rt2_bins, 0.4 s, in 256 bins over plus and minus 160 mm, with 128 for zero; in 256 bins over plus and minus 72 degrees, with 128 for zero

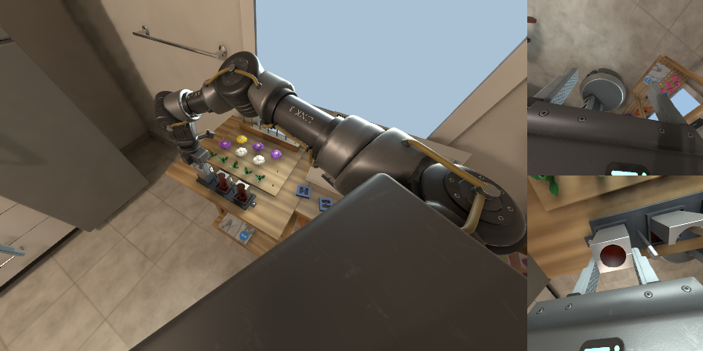R 621 -76 87, 0 0 -100, -91 -41 0, 50. L 481 440 202, 0 0 -100, 68 -74 0, 110. Base. Head -34 54. Camera 111 -40 651, 49 -33 -81, -56 -83 0

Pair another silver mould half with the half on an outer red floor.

0 128 127 127 128 128 128 105 128 128 128 128 128 128 0 128 128 128 128 128
